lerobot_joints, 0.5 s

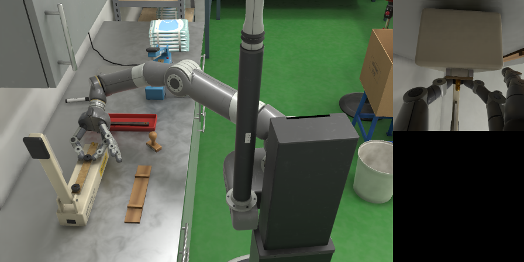R joints -50 71 9 46 5 121 104, 252 640 994, -90 13 -42, -15 -99 0, 23, tips 0 -25 176, 30 101 173, 0 21 178, -30 95 176. Torso joints 776. Base. Camera -863 333 1980, 77 -5 -63, -8 -100 -2
{"j1.pos": -50.2, "j2.pos": 70.7, "j3.pos": 9.2, "j4.pos": 46.4, "j5.pos": 5.3, "j6.pos": 121.2, "j7.pos": 104.0, "grip.pos": 15, "thumb_x.pos": 0.0, "thumb_y.pos": -25.4, "thumb_z.pos": 175.5, "index_x.pos": 30.3, "index_y.pos": 101.3, "index_z.pos": 173.3, "middle_x.pos": 0.0, "middle_y.pos": 21.1, "middle_z.pos": 177.9, "ring_x.pos": -30.3, "ring_y.pos": 95.5, "ring_z.pos": 176.3, "t1.pos": 775.6, "forward.pos": 0.0, "left.pos": 0.0, "turn_left.pos": 0.0}

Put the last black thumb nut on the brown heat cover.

{"j1.pos": -51.6, "j2.pos": 67.2, "j3.pos": 7.3, "j4.pos": 49.7, "j5.pos": 6.1, "j6.pos": 116.6, "j7.pos": 106.1, "grip.pos": 23, "thumb_x.pos": 0.0, "thumb_y.pos": -30.1, "thumb_z.pos": 175.6, "index_x.pos": 30.3, "index_y.pos": 118.9, "index_z.pos": 161.8, "middle_x.pos": 0.0, "middle_y.pos": 27.8, "middle_z.pos": 177.9, "ring_x.pos": -30.3, "ring_y.pos": 116.0, "ring_z.pos": 164.6, "t1.pos": 775.7, "forward.pos": 0.0, "left.pos": 0.0, "turn_left.pos": 0.0}
